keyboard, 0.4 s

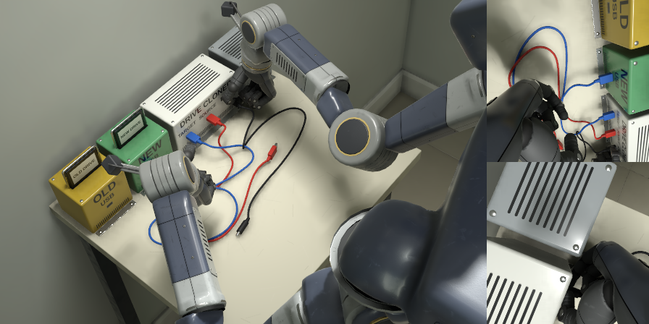R -107 1080 1008, -64 72 -27, 53 66 53, 0, tips 16 36 106, 19 55 108, 6 45 63, -10 43 56, -22 41 51. L -164 994 797, 20 30 93, 16 -95 28, 10, tips 18 -29 106, 18 -65 108, 6 -43 74, -10 -41 66, -22 -39 60. Base. Camera 1112, -6 78 62, 100 7 0

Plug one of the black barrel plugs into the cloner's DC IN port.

R> d2 r1 s1 z4 thumb -5 -21 11 index -5 19 11 L> d1
